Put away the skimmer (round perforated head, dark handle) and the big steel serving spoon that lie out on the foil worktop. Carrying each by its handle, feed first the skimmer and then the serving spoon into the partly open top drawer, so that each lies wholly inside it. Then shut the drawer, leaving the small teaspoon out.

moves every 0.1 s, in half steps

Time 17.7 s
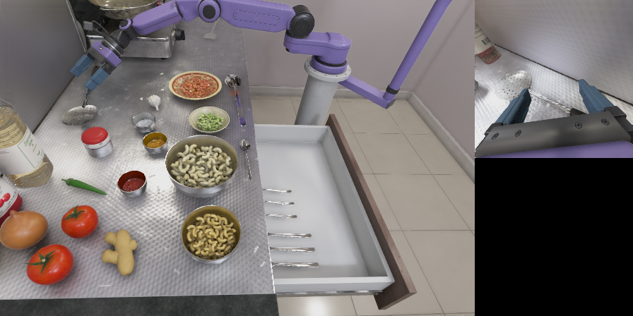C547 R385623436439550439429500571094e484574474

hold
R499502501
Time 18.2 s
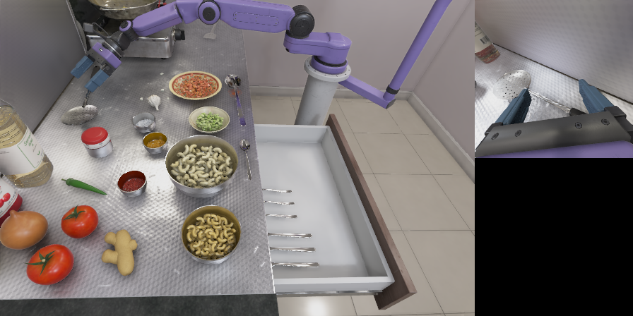C547 R385623436438550439430500571094e484575473

R501506499
R500510497
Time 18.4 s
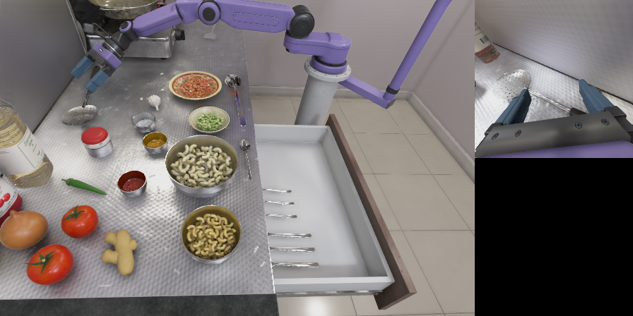C547 R385624436438550439430500571094e484576473

R500512497
R500512497
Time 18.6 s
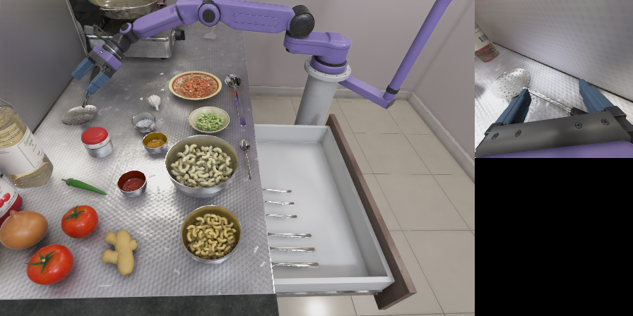C547 R385625436439550439430500571094e484577473

R499510499
R499510499
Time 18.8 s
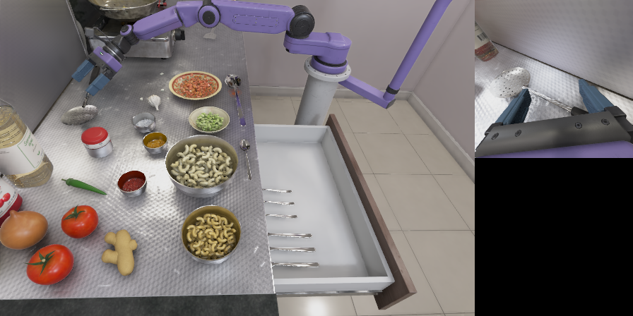C547 R384626435438550439430500571094e484578473

R500512500
R501512499
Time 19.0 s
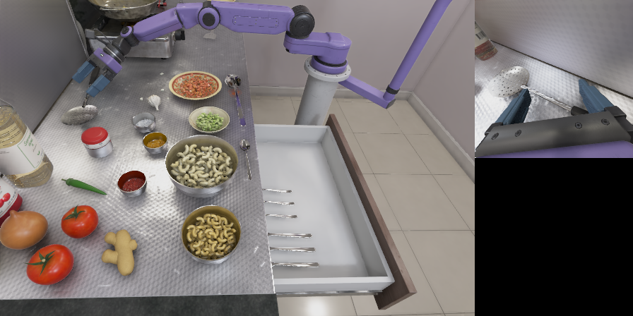C547 R385628435439550439430500571094e484579473

R500510500
R500510500
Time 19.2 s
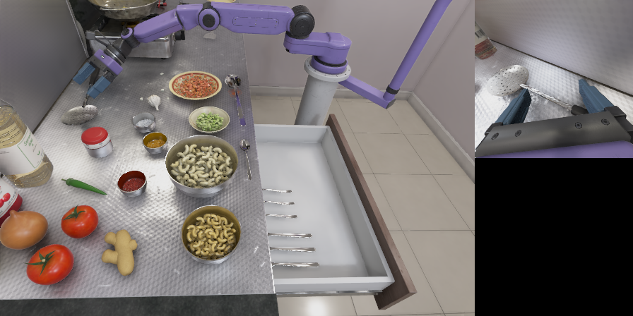C547 R385629435438550439430500571094e484580473

R500510500
R500512497
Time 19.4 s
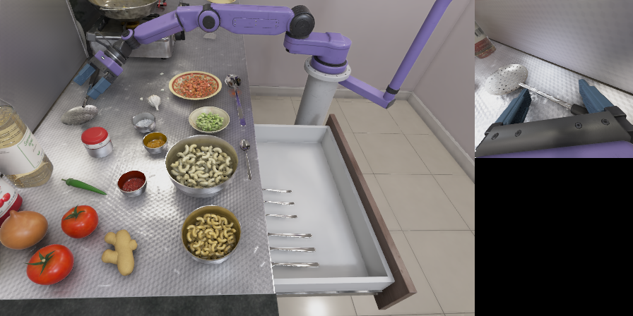C547 R385630435438550439430500571094e484581473

R500510497
R500500500
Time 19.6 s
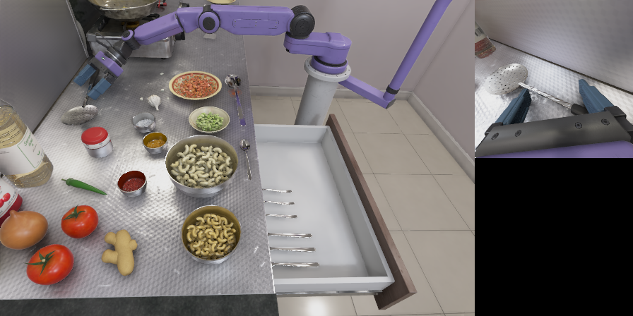C547 R385630435438550439430500571094e484582473

hold
hold
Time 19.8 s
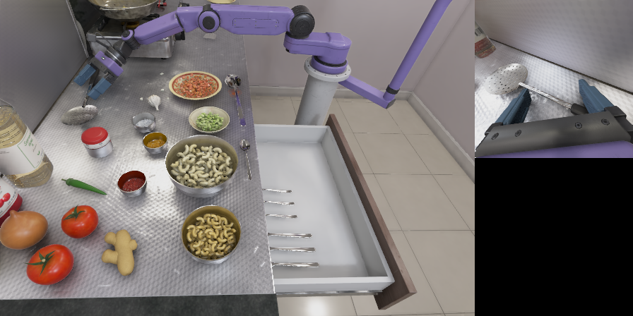C547 R385630436439550439430500571094e484582473

hold
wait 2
R515500508
